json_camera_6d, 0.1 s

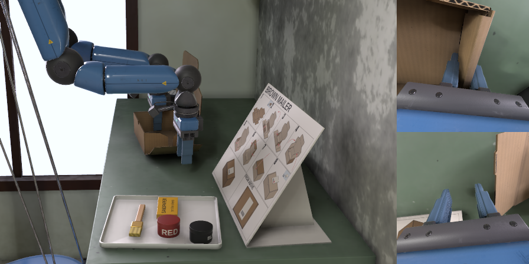R -39 66 1564, -4 93 37, -25 -37 89, 45. L -146 -24 1963, -4 91 42, -24 -42 87, 19. Base. Camera 593, 2 -95 -30
{"right": {"position": [-0.039, 0.066, 1.564], "rotation": [-0.967, 0.054, -0.248, -0.250, -0.370, 0.895], "gripper": 0.045}, "left": {"position": [-0.146, -0.024, 1.963], "rotation": [-0.969, 0.065, -0.237, -0.242, -0.420, 0.875], "gripper": 0.019}, "base": [0.000, 0.000, 0.000]}

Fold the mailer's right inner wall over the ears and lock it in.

{"right": {"position": [-0.040, 0.082, 1.576], "rotation": [-0.965, 0.057, -0.254, -0.257, -0.373, 0.892], "gripper": 0.045}, "left": {"position": [-0.147, -0.017, 1.966], "rotation": [-0.969, 0.058, -0.239, -0.240, -0.435, 0.868], "gripper": 0.015}, "base": [0.000, 0.000, 0.000]}
